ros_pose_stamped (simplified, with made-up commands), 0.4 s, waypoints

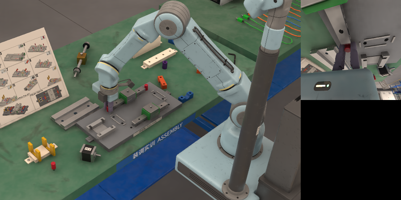R 508 239 36, 0 0 -100, -100 0 0, 13. Base. Camera -554 1141 1217, 53 -56 -63, -70 -71 4
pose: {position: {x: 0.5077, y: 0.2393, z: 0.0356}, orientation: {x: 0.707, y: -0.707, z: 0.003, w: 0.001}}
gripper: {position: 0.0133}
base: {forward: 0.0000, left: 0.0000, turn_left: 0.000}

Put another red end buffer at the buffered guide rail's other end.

pose: {position: {x: 0.5077, y: 0.2393, z: 0.0346}, orientation: {x: 0.707, y: -0.707, z: 0.003, w: 0.000}}
gripper: {position: 0.0284}
base: {forward: 0.0000, left: -0.0002, turn_left: 0.000}
